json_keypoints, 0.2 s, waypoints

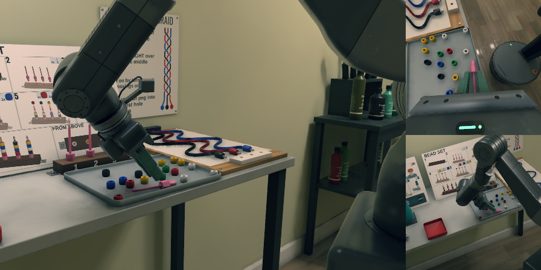R 529 -23 43, -27 -54 -80, -89 46 0, 18. Camera 96 579 272, 47 -86 -20, -88 -48 3
{"arm": {"points": [561.5, 41.8, 139.2, 545.5, -31.2, 43.4, 512.0, -14.0, 43.3]}}

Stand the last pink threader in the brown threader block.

{"arm": {"points": [561.0, 41.8, 128.5, 545.0, -31.2, 32.8, 511.5, -14.0, 32.7]}}
